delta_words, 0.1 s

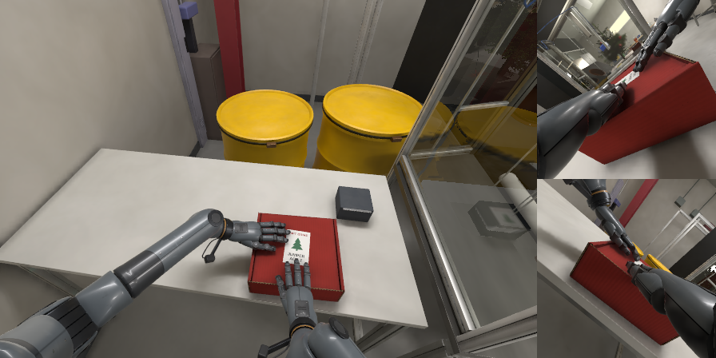R 67 724 221, 2 96 29, 5 -29 96, 29, tips 58 103 74, 33 143 96, 6 154 101, -22 144 97. L -30 725 393, 30 95 10, -94 31 -11, 29, tips 58 -103 74, 33 -143 94, 6 -154 100, -22 -145 97. Base. Head 7 46. Camera 769, 0 72 70, 100 0 0

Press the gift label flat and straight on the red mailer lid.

R right 1 down 5 tipnear 2 close 15t500500500i500500500m500491509r500500501 L left 1 down 4 away 7 tipnear 1 tipleft 1 close 14i499502503m500506507r500501501 B500500500
